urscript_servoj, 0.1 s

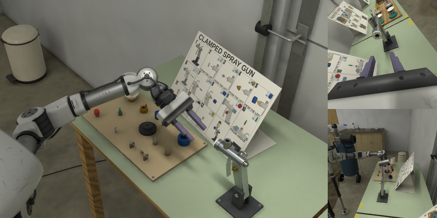R joints -44 75 76 88 -124 -69 -103, 790 -172 156, -8 -86 -50, -94 23 -26, 43. Torso joints 632. Base. Camera -17 -603 1030, 63 43 -65, 56 -83 -1
servoj([-0.7730, 1.3084, 1.3223, 1.5323, -2.1650, -1.1958, -1.7990])
rq_move(156)
set_torso([0.632])
set_base([0.000, 0.000, 0.0000])

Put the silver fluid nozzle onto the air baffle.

servoj([-0.8504, 1.5601, 1.4537, 1.6929, -1.9165, -1.1152, -2.1233])
set_torso([0.631])
set_base([0.000, 0.000, 0.0002])
